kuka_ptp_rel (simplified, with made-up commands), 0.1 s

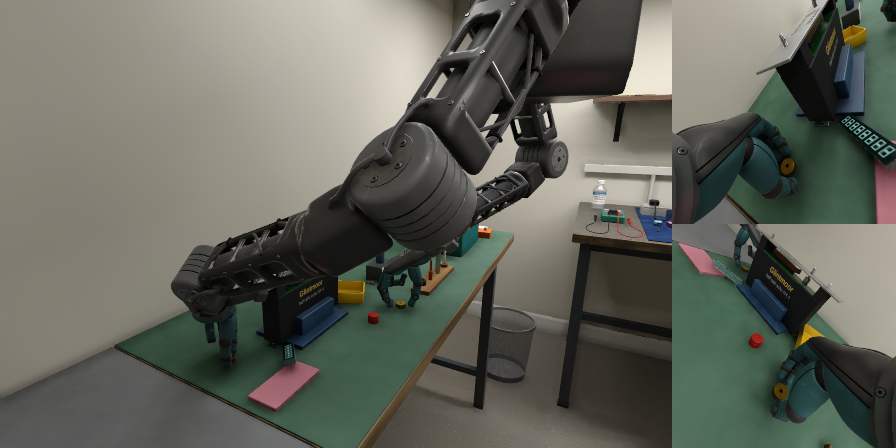R joints -27 23 -43 110 -34 -50 55, 238 -74 18, -1 0 -100, 99 14 -1, 33, tips 15 23 124, 24 71 125, 6 71 126, -10 40 65. L joints 23 35 -43 66 80 -44 -63, 513 239 18, 0 0 -100, -49 87 0, 33, tips 15 -23 124, 24 -71 125, 6 -71 125, -10 -41 65. Torso joints 623. Base. Camera 125 817 432, 28 -93 -24, -96 -29 -1

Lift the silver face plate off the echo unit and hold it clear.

R: GRIP(33.3)
L: GRIP(33.8)
